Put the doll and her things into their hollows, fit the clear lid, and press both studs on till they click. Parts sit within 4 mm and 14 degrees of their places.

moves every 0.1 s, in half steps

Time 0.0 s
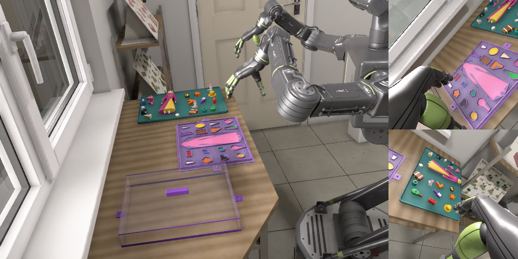C529 R553633646500600500402500521096t515488623i521606624m504606625r487607622l472604602e632631668 L534633536500600500597500478096t515512623i521394624m504394625r487393622l472396602e557605455

R501498498 L501498498
Rm500498500
Ri498500500m500481499r500489501l500498501
R503496497i496500500m500456485r500458494l502476507 L503498497
Ri495500500m502445462r502437467l506446496
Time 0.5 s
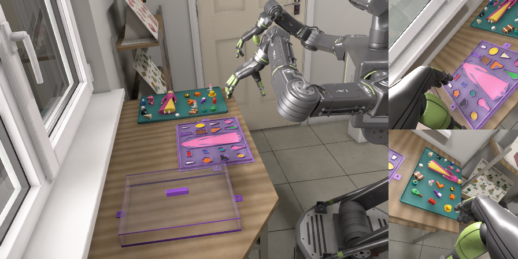C529 R553633646500600500402500521086t515488623i518605624m504571617r487576620l473588608e632631668 L534633536500600500597500478096t515512623i521394624m504394625r487393622l472396602e557605455

Rm502460457r503450448l507439468
Ri498500500m502483469l505462455
Rl501489465
R501498498m500499494l500500486
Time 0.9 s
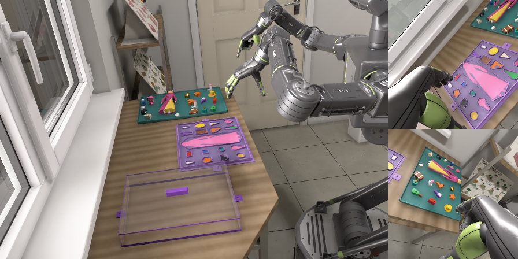C529 R553633646500600500402500521072t515488623i515605624m506544578r490539571l478538564e632631668 L534633535500600500597500478096t515512623i521394624m504394625r487393622l472396602e557605455

Rt500501500i500499500m500500496r500501495l500502494
Rt500512501i500489501 L499498489
R503494499t500514501i500487501 L497498478
R503492497t500515501i500485501 L493498458
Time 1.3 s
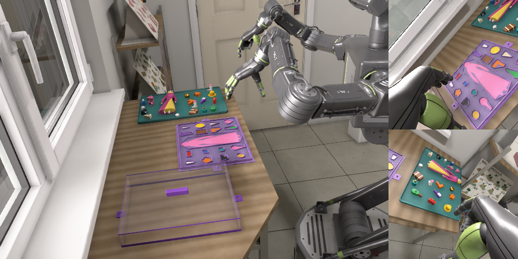C529 R553633646500600500402500521053t515500624i516593625m506544575r490540566l478540560e632631668 L533633533500600500597500478096t515512623i521394624m504394625r487393622l472396602e558605453

R501492496t500513500i500486500 L490498435
R501492496t500513500i500487500 L486500415
R501492496t500513500i500488500 L482500403
Rt500511500i500493500 L480498396
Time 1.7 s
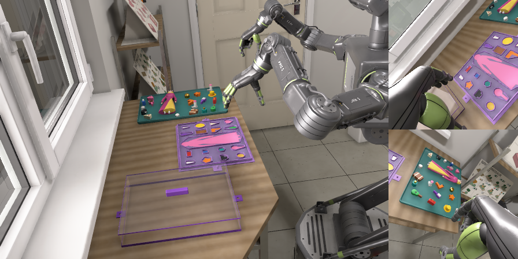C529 R553632646500600500402500521030t515516624i516577625m506544575r490540566l478540560e631630668 L529633514500600500597500478096t515512623i521394624m504394625r487393622l472396602e565609439

R501494498t500508500i500495500 L480498396e562516424
R502492501t500502500i500496500 L483498408
R503492499t500498500i499500500 L486498422
R503494499t501511498i501488498m500500498r500500498l500500499 L491498440
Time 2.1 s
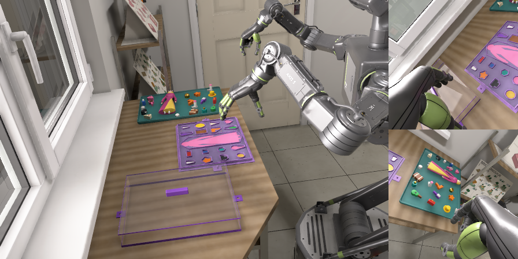C529 R553631646500600500402500521024t515519624i515573625m506544574r490540566l478540560e631630668 L525633495500600500597500478096t515512623i521394624m504394625r487393622l472396602e577613425

R500494500t500502500i500498500m500500499r500500499 L493498458
Rt501514497i502486497m500500498r500500498l501500498 L497498478
Rt499496501i499505501m500500501r500500501l501499500 L501498492
Ri499505501
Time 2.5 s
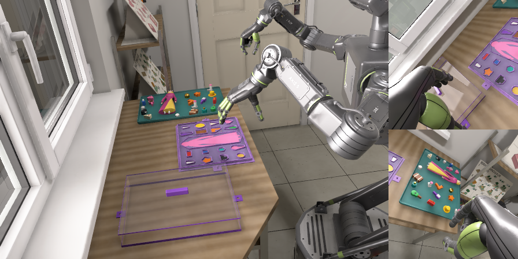C529 R553630646500600500402500521013t515527624i516567625m506543573r490540565l479539559e630630667 L524633491500600500597500478096t515512623i521394624m504394625r487393622l472396602e580614422

Rl500500501
hold
hold
R504496499
L503496499
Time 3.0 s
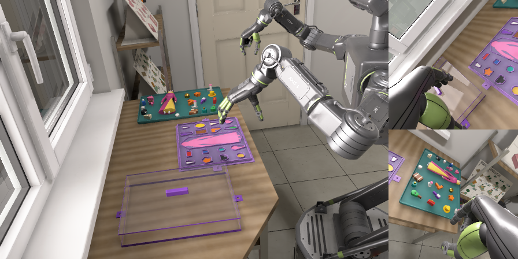C529 R553630646500600500402500521021t515522625i515572626m506544574r490540566l479539559e630630667 L524633491500600500598500478096t515512623i521394624m504394625r487393622l472396602e580614422

R504496499
hold
R503496499
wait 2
R501500496
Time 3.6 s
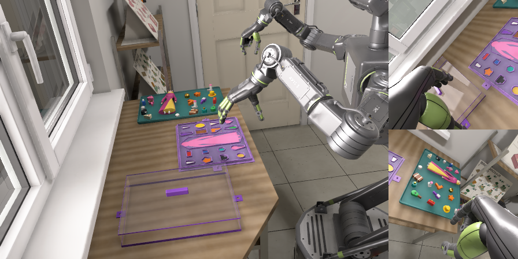C529 R553630646500600500402500521021t515522625i515572626m506544574r490540566l479539559e630630668 L524633491500600500598500478096t515512623i521394624m504394625r487393622l472396602e580614422

R500502494496498499500
R498504487492496499500
R494506481488496498500e498500499
R491508476484496497500e498498499
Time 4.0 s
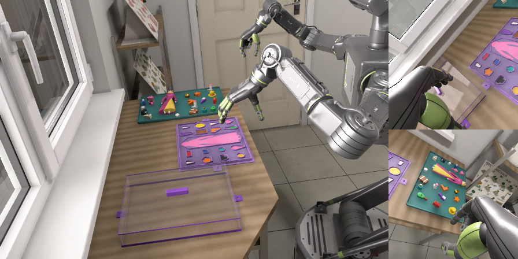C529 R552631642501600493402503518021t515522625i515572626m506544574r490540566l479539559e630630667 L524632491500600500597500478096t515512623i521394624m504394625r487393622l472396602e580614422

R491510470480494497500e498500499
R491512463474492495500e498502499
R491510459470492496500e498500499
R488506454466494495500e496500499
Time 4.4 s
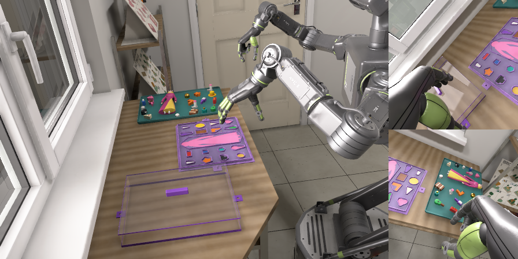C529 R549634633505596473401509512021t515522625i515572626m506544574r490540566l479539559e629630667 L524633491500600500598500478096t515512623i521394624m504394625r487393622l472396602e580614422

R489506450460494493500e494502498
R489502446456496492500e496502499
R487498445453498490500e496500499
R484490446448500491500e496500499
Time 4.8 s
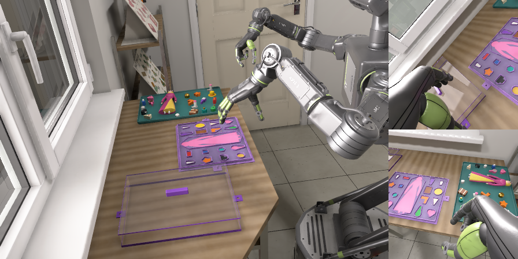C529 R546634620513581443402518504021t515522625i515572626m506544574r490540566l479539559e628630667 L524632491500600500598500478096t515512623i521394624m504394625r487393622l472396602e580614422

R481482449442504489500e494500498
R477476454439508486500e494500498
R473470461436510483500e491500497
R467464472432514481500e492500497
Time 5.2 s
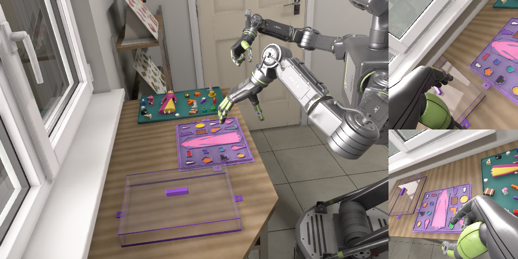C529 R541627610516545412405530498021t515522625i515572626m506544574r490540566l479539559e626630666 L524633491500600500598500478096t515512623i521394624m504394625r487393622l472396602e580614422

R458456486429520478500e492500497
R451454502428524476500e491502497
R442456521429528474500e491502497
R432460538425532471500e493504496
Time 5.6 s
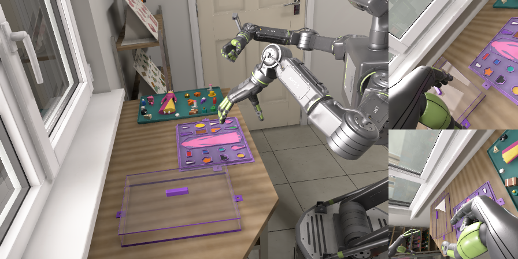C529 R528615612501491400411546495021t515522625i515572626m506544574r490540566l479539559e624630665 L524633491500600500598500478096t515512623i521394624m504394625r487393622l472396602e580614422

R428468558425536471500e495506496
R423480579424540468500e491502497
R420494600423544466500e491502497
R415504615420548461500e489500494
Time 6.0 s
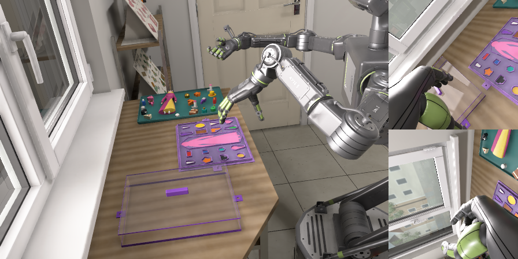C529 R509611632465443426423562489021t515522625i515572626m506544574r490540566l479539559e622631665 L524632491500600500598500478096t515512623i521394624m504394625r487393622l472396602e580614422

R409520615410550453500e476502490
R406526591405548449500
R414532560405542451500
R429536542405538455500
